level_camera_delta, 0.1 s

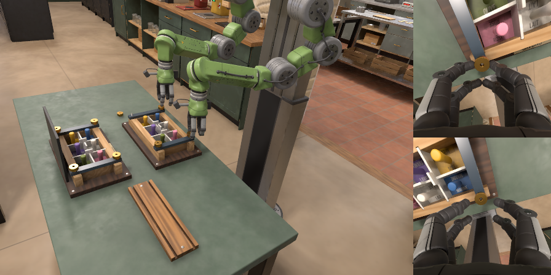R -133 583 1157, -1 100 -1, -30 0 95, 42, tips 18 -29 147, 18 29 147, -18 29 147, -18 -29 147. L 11 608 949, 0 100 0, -20 0 98, 24, tips 19 19 147, 18 -20 147, -18 -7 142, -18 8 143. Base. Camera 697, 5 55 83, 100 -9 0

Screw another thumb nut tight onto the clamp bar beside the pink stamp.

R469491505500500499502t500499500i500501500m500501500r500499500 L498499500500492500506t500505500i500495500m500492501r500507501 B500500500
